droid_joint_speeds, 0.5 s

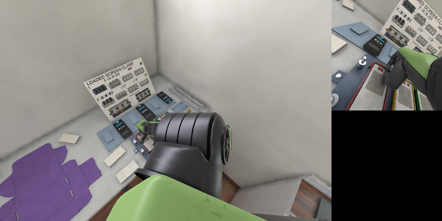R joints -27 35 110 -49 52, 354 -363 24, 7 -3 -100, 90 -43 7, 0, tips 19 35 107, 19 54 108, 7 45 64, -11 43 57. Torso joints 804. Base. Head -68 53. Camera 77 -70 752, 23 -56 -79, -93 -37 0

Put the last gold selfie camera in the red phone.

[-0.02, 0.01, 0.01, -0.01, 0.03, 1.00, 0.000, 0.000, 0.000, 0.000, 0.000, 0.000, 0.000, 0.000, 0.000, 0.000, 0.000, 0.000, 0.000, 0.000, 0.000, 0.000, 0.00, 0.00]
